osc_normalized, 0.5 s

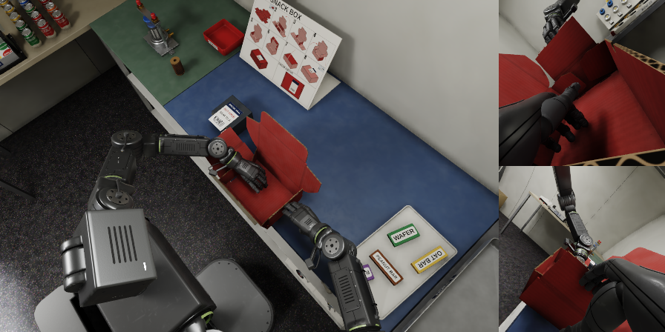R 435 -66 976, 2 39 -92, 3 92 39, 62, tips 13 2 105, 18 76 105, 4 77 105, -10 76 103, -23 78 91. L 455 145 857, 9 -33 -94, -28 90 -34, 0, tips 46 -87 62, 18 -61 106, 3 -69 108, -10 -55 103, -29 -49 92. Base. Camera 234 -277 1979, 20 40 -90, 75 -65 -12

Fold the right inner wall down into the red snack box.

[0.002, 0.002, -0.001, 0.000, 0.000, 0.000, -0.52, 0.000, 0.000, 0.000, 0.000, 0.000, 0.000, -0.002, -0.005, -0.006, 0.000, 0.000, 0.000, 0.000, 0.000, 0.000, 0.002, 0.001, -0.001, 0.000, 0.000, 0.000, 1.00, 0.000, 0.000, 0.000, 0.000, 0.000, 0.000, 0.001, 0.006, -0.006, -0.004, 0.002, -0.018, 0.000, 0.000, 0.000, 0.000, 0.000, 0.000]
